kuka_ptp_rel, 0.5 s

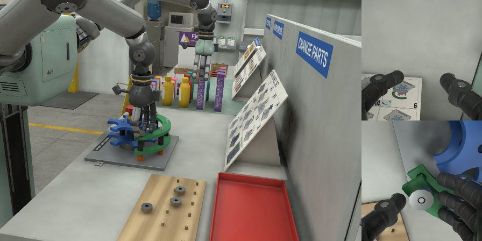R joints 124 25 -115 118 -67 22 97, 448 -96 116, 0 0 -100, 11 99 0, 36, tips 0 -27 145, 23 25 147, 0 26 147, -23 25 147. L joints 136 33 -139 83 -75 40 39, 588 326 215, 0 -1 -100, 0 100 -1, 41, tips 0 30 145, 23 -102 129, 0 -28 146, -23 -100 131. Torso joints 673. Base. Camera 704 -1021 495, -13 93 -34, 98 16 6

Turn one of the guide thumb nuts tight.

R: PTP_REL {A1 4.14, A2 -2.12, A3 -4.92, A4 0.28, A5 5.61, A6 2.04, A7 -59.54}
R: GRIP(35.8)
L: PTP_REL {A1 0.07, A2 -0.05, A3 -0.01, A4 -0.05, A5 -0.07, A6 0.08, A7 -0.06}
L: GRIP(41.3)
